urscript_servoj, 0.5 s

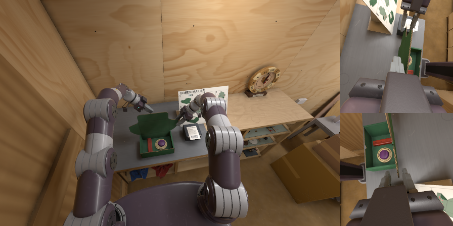R joints 14 56 29 49 -139 -63 51, 562 -177 1076, 0 60 -80, 100 1 1, 34. L joints -6 69 -16 67 -139 -64 75, 603 -1 1185, -2 -60 -80, -100 2 2, 0. Torso joints 925. Base. Camera 22 -16 1799, 65 -13 -75, -19 -98 0
servoj([0.2376, 0.9692, 0.5093, 0.8506, -2.4290, -1.0991, 0.8947]) # right
rq_move(163) # right
servoj([-0.1032, 1.2081, -0.2772, 1.1656, -2.4186, -1.1192, 1.3077]) # left
rq_move(255) # left
set_torso([0.925])
set_base([0.000, 0.000, 0.0000])

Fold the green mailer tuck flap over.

servoj([0.1954, 1.0603, 0.4946, 0.8024, -2.4077, -1.0687, 0.9041]) # right
rq_move(171) # right
servoj([-0.2274, 1.2632, -0.2662, 1.0729, -2.4000, -1.0703, 1.4157]) # left
rq_move(246) # left
set_base([0.000, 0.000, -0.0001])
